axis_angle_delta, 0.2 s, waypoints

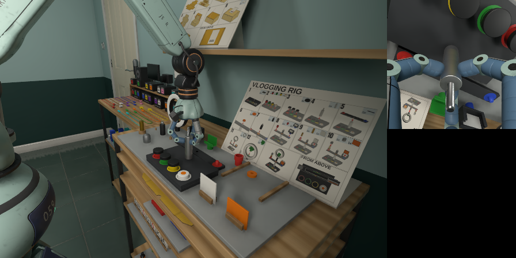R 462 79 913, 1 0 -100, -30 95 0, 19, tips 0 -18 131, 15 8 132, -15 9 132. Base. Camera 281 -512 1195, 30 89 -35, 95 -32 1

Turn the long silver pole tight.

position: -0.1 -0.1 0.1; rotation: 0.02 0.01 -1.00 27.5; gripper: 0.5; thumb: 0.0 0.8 -0.5; index: -1.2 -0.6 -0.9; middle: 1.2 -0.8 -0.9
base: 0.0 0.0 0.0
